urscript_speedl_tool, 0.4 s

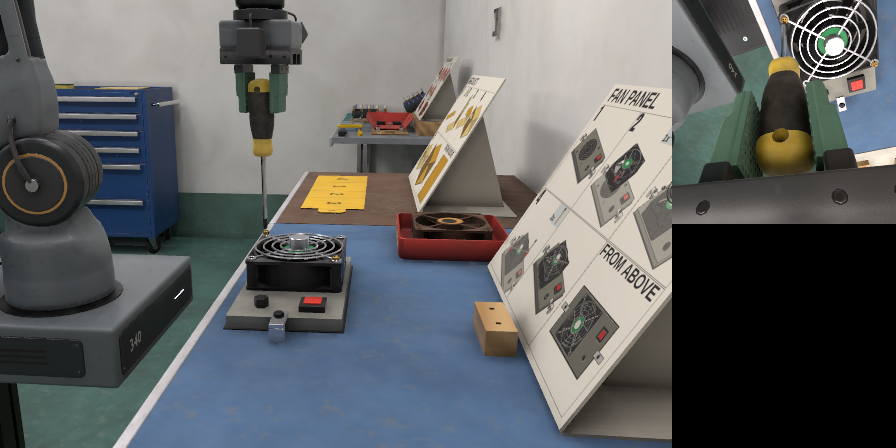R -97 50 835, 0 100 -1, 97 0 -23, 31. Base. Camera 288, 0 25 97, 100 -1 0

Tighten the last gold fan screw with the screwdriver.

speedl(in_tool([0.000, 0.002, 0.004, 0.00, 0.00, 0.00]), a=5)
rq_move(196)
set_base([0.000, 0.000, 0.000])
